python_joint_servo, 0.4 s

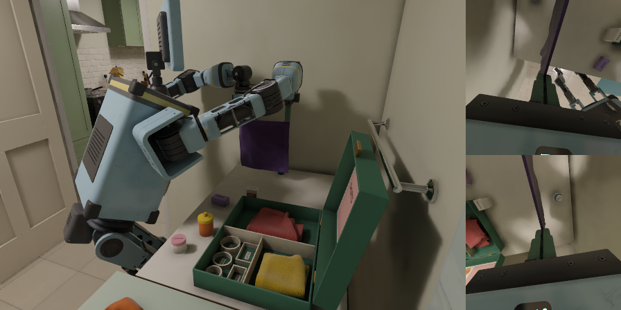R joints 139 20 -97 55 -74 102 -89, 629 -189 1110, 1 1 -100, 83 56 1, 2. L joints 139 7 -90 76 -70 97 15, 508 -11 1092, 0 0 -100, -82 -58 0, 3. Torso joints 397. Base. Camera -239 -1013 1389, 53 77 -36, 82 -57 0
right.servo_j([2.429, 0.352, -1.688, 0.955, -1.284, 1.776, -1.554])
right.gripper.move(0.002)
left.servo_j([2.424, 0.129, -1.576, 1.327, -1.221, 1.696, 0.263])
left.gripper.move(0.003)
torso.move(0.397)
base.move(0.000, 0.000, 0.000)

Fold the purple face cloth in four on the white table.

right.servo_j([2.429, 0.352, -1.688, 0.956, -1.284, 1.776, -1.556])
right.gripper.move(0.000)
left.gripper.move(0.005)
